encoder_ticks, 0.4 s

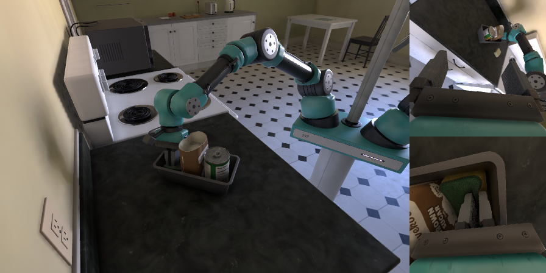R joints 10 50 57 -7 55 153, 806 -437 49, 30 18 -94, 30 -95 -9, 9. L joints -26 -7 123 137 -13 65, 428 65 356, 79 -40 -46, -10 -83 55, 94. Camera 1156 -27 526, -64 -50 -59, -60 80 -3
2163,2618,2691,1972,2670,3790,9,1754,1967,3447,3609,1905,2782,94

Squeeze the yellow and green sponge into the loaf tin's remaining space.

2163,2619,2694,1967,2666,3794,7,1754,1968,3447,3609,1905,2782,94
